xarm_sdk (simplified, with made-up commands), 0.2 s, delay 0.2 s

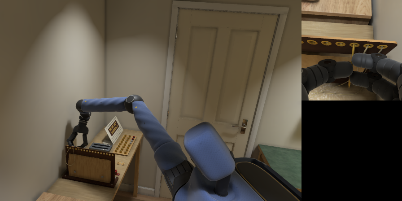R 553 -943 202, 26 56 -78, 91 -42 1, 0, tips 0 -10 159, 15 9 160, -15 8 160. Base. Camera 442 474 1073, -26 -91 -33, -97 25 7
arm.set_servo_cartesian([553.3, -942.6, 201.7, 179.6, -38.6, 65.5])
arm.set_gripper_position(0)
arm.move_thumb(0.0, -9.8, 158.5)
arm.move_index(15.2, 9.1, 160.0)
arm.move_middle(-15.2, 7.6, 160.1)
base.move(0.0, 0.0, 0.0)

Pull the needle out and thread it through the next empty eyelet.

arm.set_servo_cartesian([529.1, -992.7, 210.3, 172.0, -30.9, 73.0])
arm.move_thumb(0.0, -6.8, 157.0)
arm.move_index(15.2, 6.5, 159.0)
arm.move_middle(-15.2, 4.8, 158.5)
base.move(0.0, -0.1, 0.0)
